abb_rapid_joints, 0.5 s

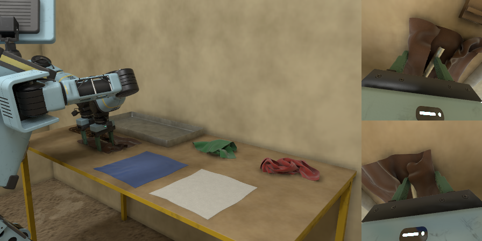R joints 124 19 -118 102 85 -62 -6, 479 -65 821, 11 0 -99, -99 0 -11, 64. L joints 126 16 -119 101 88 -60 -6, 484 53 828, 11 -2 -99, 99 0 11, 67. Torso joints 405. Base. Camera -471 -1357 1366, 73 63 -26, 65 -76 1
T_ROB_R: MoveAbsJ [124.3,18.6,-118.2,102.2,85.1,-62.5,-5.7], vmax, fine, tool0;
T_ROB_R: g_MoveTo 63.8;
T_ROB_L: MoveAbsJ [126.2,16.4,-119.4,100.7,87.5,-60.5,-5.7], vmax, fine, tool0;
T_ROB_L: g_MoveTo 66.6;
Set_torso [404.7];
Set_base [0.0,0.0,0.0];

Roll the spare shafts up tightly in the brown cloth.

T_ROB_R: MoveAbsJ [122.5,18.1,-116.6,97.1,91.7,-64.6,-12.5], vmax, fine, tool0;
T_ROB_R: g_MoveTo 62.1;
T_ROB_L: MoveAbsJ [124.2,15.4,-118.9,94.5,95.1,-62.0,-13.8], vmax, fine, tool0;
T_ROB_L: g_MoveTo 71.6;
